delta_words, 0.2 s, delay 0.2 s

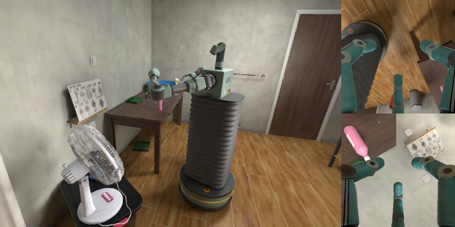R 160 339 1896, -81 55 -20, -43 -79 -45, 51, tips 0 -34 147, 29 17 147, -29 17 147. L -125 436 1434, 0 100 0, -99 0 16, 80, tips 0 48 147, 41 -24 147, -42 -24 146. Base. Camera 1443, 1 35 94, 100 -4 0

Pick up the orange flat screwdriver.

R right 0 tipaway 0 open 1t500500500i500500500m500500500 L right 0 tipaway 0 open 1i500500500m500500501 B542415504
